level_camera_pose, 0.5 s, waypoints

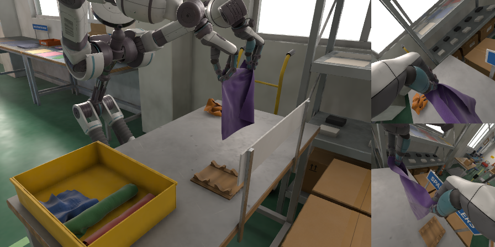R 139 259 981, 1 100 9, 99 0 -15, 0, tips 20 52 153, 30 64 155, 7 58 153. L 290 262 1177, 0 100 0, -80 0 -60, 0, tips 20 -50 154, 32 -63 155, 5 -62 154. Base. Camera 1465, 0 42 91, 100 -1 0
R535565495501600509599500485000t500500500i500500500m500500500 L573565544500600500420500440000t500500500i500500500m500500500 B500500500

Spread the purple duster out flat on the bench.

Rt505529488i499478491m500494497 Lt505469487i496522490m501509495
